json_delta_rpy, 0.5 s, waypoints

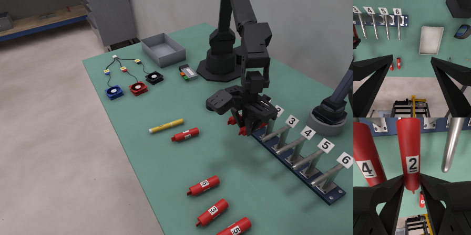R 285 -51 95, 9 10 -99, 1 100 10, 22. L 279 204 301, 1 2 -100, 2 100 2, 66. Camera 620 271 566, -29 -68 -68, -88 47 -9

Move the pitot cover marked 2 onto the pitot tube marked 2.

{"right": {"position": {"x": -4.2, "y": 1.5, "z": -0.1}, "rotation": {"roll": 0.0, "pitch": 0.1, "yaw": 0.4}, "grip": 0.58}, "left": {"position": {"x": 0.0, "y": -0.1, "z": 0.0}}}
